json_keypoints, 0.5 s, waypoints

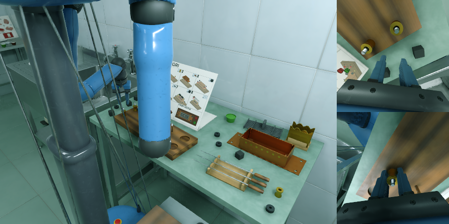R 255 -66 52, 0 0 -100, 75 66 0, 23. L 322 271 80, 10 9 -99, -68 73 0, 33. Base. Camera -388 -679 704, 65 57 -51, 66 -75 0
{"right": {"points": [255.5, -66.1, 171.6, 239.2, -80.7, 51.6, 271.7, -52.1, 51.5]}, "left": {"points": [309.6, 260.6, 198.8, 303.5, 290.8, 79.8, 339.5, 251.9, 79.9]}, "base": [0.0, 0.0, 0.000]}

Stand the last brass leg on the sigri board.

{"right": {"points": [255.2, -66.8, 164.8, 233.7, -85.6, 44.7, 277.6, -47.1, 45.0]}, "left": {"points": [309.7, 260.7, 198.8, 303.6, 290.8, 79.8, 339.6, 251.9, 79.9]}}
